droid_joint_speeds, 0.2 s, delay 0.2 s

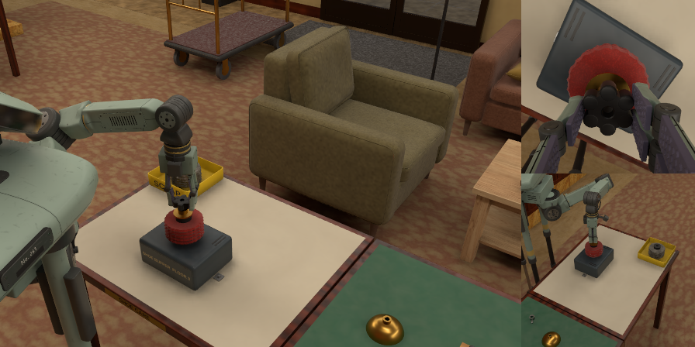R joints -34 107 62 121 61 104 -104, 532 -181 210, 0 0 -100, 18 -98 0, 43. Torso joints 616. Base. Camera -506 -698 1047, 80 24 -55, 29 -96 1

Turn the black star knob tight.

[0.02, -0.03, -0.01, 0.01, 0.02, 0.02, 1.97, 0.72, 0.004, 0.000, 0.000, 0.00]
